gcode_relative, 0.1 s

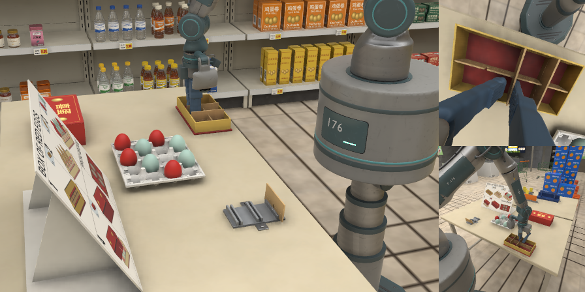R 342 -400 34, 0 2 -100, 39 92 2, 13. Base. Camera 1330 829 673, -60 -67 -43, -76 65 2

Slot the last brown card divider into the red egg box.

G91 G1 X0.2 Y0.2 Z5.2
